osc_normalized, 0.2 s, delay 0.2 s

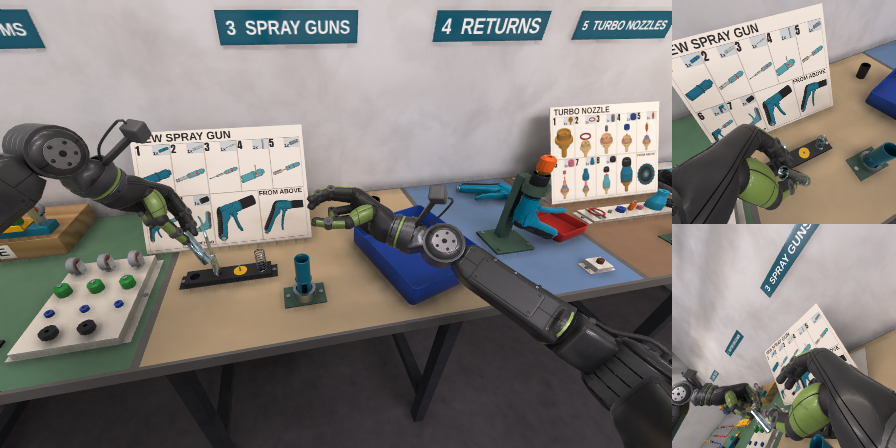R 546 -71 996, 0 100 -1, 98 0 17, 34, tips 14 22 124, 23 71 125, 6 72 125, -10 40 67, -22 39 60. L 586 169 951, -25 -41 -88, -97 8 24, 11, tips 15 -32 124, 23 -57 125, 7 -60 125, -10 -43 56, -22 -42 51. Base. Head -11 35. Camera 109 -17 1283, 80 -16 -58, -20 -98 0

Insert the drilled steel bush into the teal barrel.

[0.000, 0.000, 0.000, 0.000, 0.000, 0.000, 0.29, 0.000, 0.000, 0.000, 0.000, 0.000, 0.000, 0.000, 0.000, 0.000, 0.000, 0.000, 0.000, 0.000, 0.000, 0.000, -0.054, -0.103, 0.055, -0.208, 0.182, 0.169, 1.00, 0.000, 0.000, 0.000, 0.000, 0.000, 0.000, 0.000, 0.000, 0.000, 0.000, 0.000, 0.000, 0.000, 0.000, 0.000, 0.000, 0.000, 0.000, 0.000, 0.000]
